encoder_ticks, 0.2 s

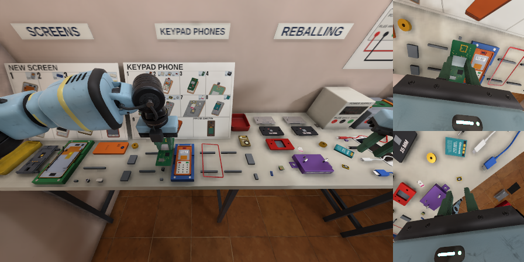R joints 137 81 -99 95 -87 97 -136, 455 -530 953, 1 0 -100, -49 -87 0, 28. L joints 123 31 -90 103 -91 90 -107, 506 111 914, 7 0 -100, 0 -100 0, 29. Torso joints 367. Base. Head 0 44. Camera 210 0 1272, 72 0 -69, 0 -100 0
3609,2967,922,3129,1062,3157,495,28,3447,2397,1029,3223,1016,3072,827,29,367,0,0,2048,2047,2549

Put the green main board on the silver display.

3609,2967,922,3129,1063,3157,496,28,3440,2319,1036,3179,1040,3085,860,24,367,0,0,2048,2046,2549
